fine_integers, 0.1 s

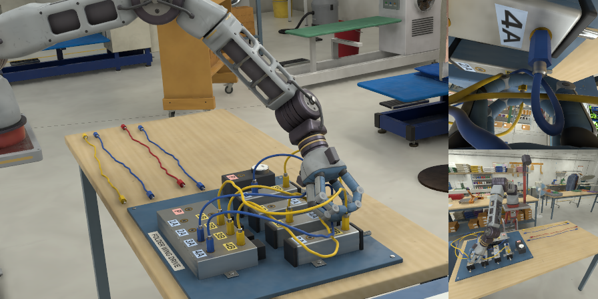R 808 -458 65, 2 -69 -73, 98 17 -13, 0, tips 18 -4 131, 18 4 132, -18 6 129, -18 -9 130. Base. Camera 151 -1615 661, 32 89 -31, 93 -36 -7
80800,-45835,6510,15813,19947,-7710,0,1842,-441,13090,1842,429,13160,-1842,636,12938,-1842,-889,12970,0,0,0

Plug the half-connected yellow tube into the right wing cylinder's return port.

80566,-45996,5905,15825,20047,-7720,0,1842,1949,10714,1842,-3120,9277,-1842,-2752,9686,-1842,2637,9717,1,6,1
